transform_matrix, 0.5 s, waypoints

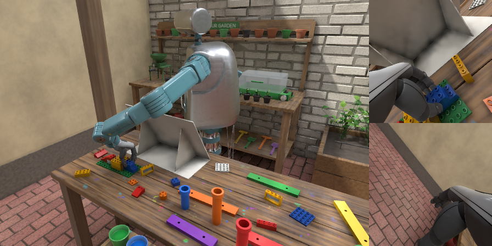R 97 -581 217, 0 0 -100, 97 -26 0, 96, tips 15 -12 123, 21 106 124, 4 106 125. L 386 382 45, 0 0 -100, 47 88 0, 25, tips 15 -26 124, 24 -66 125, 6 -66 125. Base. Camera 34 1312 654, 8 -91 -40, -100 -8 -2
right matrix: 0.259 0.966 0.001 0.097 0.966 -0.259 0.000 -0.581 0.000 0.001 -1.000 0.217; gripper: 0.096; thumb: 0.015 -0.012 0.123; index: 0.021 0.106 0.124; middle: 0.004 0.106 0.125
left matrix: -0.881 0.474 -0.005 0.386 0.474 0.881 0.001 0.382 0.005 -0.002 -1.000 0.045; gripper: 0.025; thumb: 0.015 -0.026 0.124; index: 0.024 -0.066 0.125; middle: 0.006 -0.066 0.125
base: 0.000 0.000 0.000

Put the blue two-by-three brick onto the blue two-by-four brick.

right matrix: 0.259 0.966 0.000 0.098 0.966 -0.259 -0.001 -0.580 -0.001 0.000 -1.000 0.217
left matrix: -0.881 0.473 -0.013 0.385 0.473 0.881 0.008 0.382 0.015 0.001 -1.000 0.033; gripper: 0.010; thumb: 0.019 -0.063 0.108; index: 0.021 -0.047 0.118; middle: 0.005 -0.047 0.117
